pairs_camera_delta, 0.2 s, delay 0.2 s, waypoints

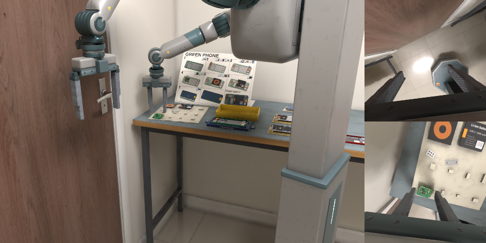R -117 -56 1606, 1 93 36, 99 5 -16, 55. L -260 -37 1040, 1 94 34, 63 -26 73, 128. Base. Camera 534, 0 -94 -34

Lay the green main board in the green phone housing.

R: position x=-2 y=+6 z=-10 rotation rx=+17.0 ry=+13.8 rz=+3.9 | L: position x=+0 y=+0 z=+0 rotation rx=+0.1 ry=+0.0 rz=+0.0 | base forward=+0 left=+0 turn_left=+0.0
